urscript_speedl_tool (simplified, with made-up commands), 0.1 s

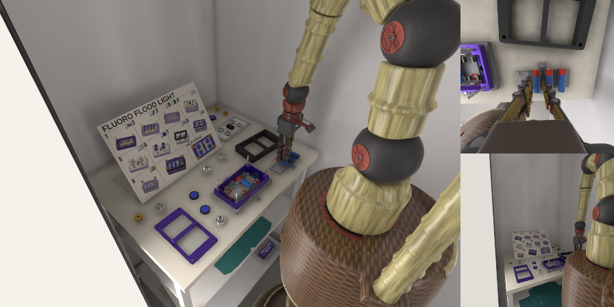R 217 717 819, 0 100 0, 66 0 75, 22. Base. Camera 775, 0 66 75, 100 0 0

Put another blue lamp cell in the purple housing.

speedl(in_tool([-0.001, -0.005, 0.033, 0.00, 0.00, 0.00]), a=5)
rq_move(212)
set_base([0.000, 0.000, 0.00])
